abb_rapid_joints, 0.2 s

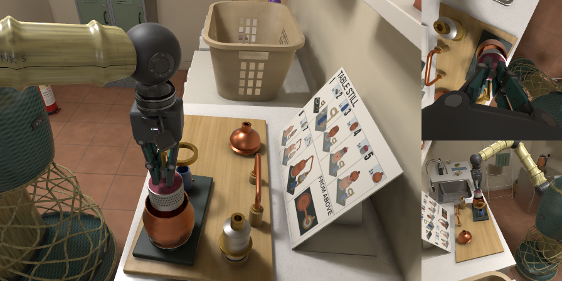R joints 155 44 32 104 -50 -79 120, 677 -330 231, -1 0 -100, -100 -6 1, 13. Torso joints 557. Camera 798 -751 647, -6 78 -63, 100 8 1
MoveAbsJ [154.5,43.5,31.7,104.0,-50.1,-79.2,119.9], vmax, fine, tool0;
g_MoveTo 13.3;
Set_torso [556.9];

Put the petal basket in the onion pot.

MoveAbsJ [154.4,43.6,31.3,104.7,-50.4,-78.3,120.2], vmax, fine, tool0;
g_MoveTo 0.0;
